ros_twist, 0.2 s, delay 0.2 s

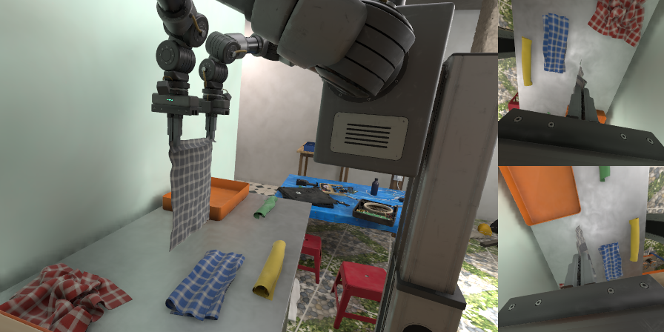R 539 -88 347, 0 0 -100, -99 -14 0, 2. L 507 131 347, 1 -1 -100, 99 14 0, 2. Base. Camera 34 686 452, 40 -89 -21, -90 -43 8

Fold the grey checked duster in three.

right_twist: {linear: {x: 0.000, y: 0.000, z: 0.000}, angular: {x: 0.00, y: 0.00, z: 0.00}}
right_gripper: {position: 0.000}
left_twist: {linear: {x: 0.000, y: 0.000, z: 0.000}, angular: {x: 0.00, y: 0.00, z: 0.00}}
left_gripper: {position: 0.000}
cmd_vel: {linear: {x: 0.000, y: 0.000}, angular: {z: 0.00}}
